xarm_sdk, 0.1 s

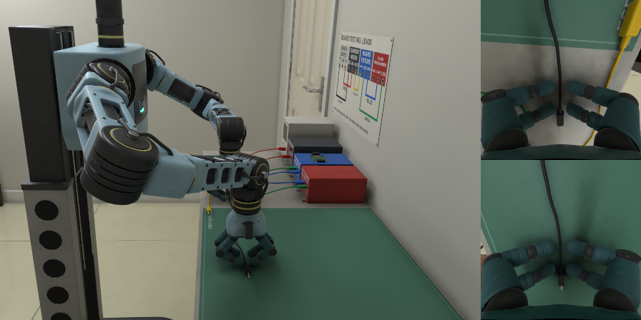R 371 -285 -7, 0 0 -100, 100 4 0, 15, tips 19 -16 109, 19 15 109, -19 15 109, -19 -16 109. L 350 47 -8, 0 0 -100, -100 -5 0, 14, tips 19 15 109, 19 -15 109, -19 -16 109, -19 16 109. Base. Camera 291 -1075 509, 8 94 -33, 100 -7 3
right.set_servo_cartesian([371.3, -284.9, -7.4, 179.8, 0.0, 92.0])
right.set_gripper_position(114)
right.move_thumb(18.6, -15.7, 108.9)
right.move_index(18.6, 15.4, 109.1)
right.move_middle(-18.6, 14.9, 109.1)
right.move_ring(-18.6, -15.8, 109.0)
left.set_servo_cartesian([349.9, 46.5, -7.7, 179.9, 0.1, -87.1])
left.set_gripper_position(106)
left.move_thumb(18.6, 15.1, 108.7)
left.move_index(18.6, -15.1, 108.7)
left.move_middle(-18.6, -15.6, 108.6)
left.move_ring(-18.6, 15.5, 108.7)
base.move(0.0, 0.0, 0.0)

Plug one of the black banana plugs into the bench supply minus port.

right.set_servo_cartesian([371.5, -285.3, -9.0, 179.8, -0.1, 92.0])
right.set_gripper_position(95)
right.move_thumb(18.6, -13.2, 108.8)
right.move_index(18.6, 12.9, 109.0)
right.move_middle(-18.6, 13.0, 109.0)
right.move_ring(-18.6, -13.3, 109.0)
left.set_servo_cartesian([349.3, 46.5, -9.7, 179.9, 0.1, -87.1])
left.set_gripper_position(102)
left.move_thumb(18.6, 13.4, 109.5)
left.move_index(18.6, -13.6, 109.5)
left.move_middle(-18.6, -13.6, 109.5)
left.move_ring(-18.6, 13.3, 109.5)
